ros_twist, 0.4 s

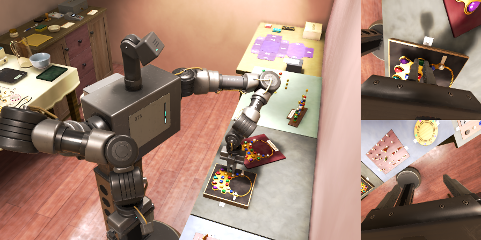R 446 -382 403, 0 0 -100, 0 -100 0, 110. L 323 322 43, 0 0 -100, 94 34 0, 12. Camera 898 -715 1206, -52 61 -60, 75 66 0

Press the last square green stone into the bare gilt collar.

right_twist: {linear: {x: 0.000, y: 0.000, z: 0.000}, angular: {x: 0.00, y: 0.00, z: 0.00}}
right_gripper: {position: 0.110}
left_twist: {linear: {x: 0.000, y: 0.000, z: 0.001}, angular: {x: 0.00, y: 0.00, z: 0.00}}
left_gripper: {position: 0.027}
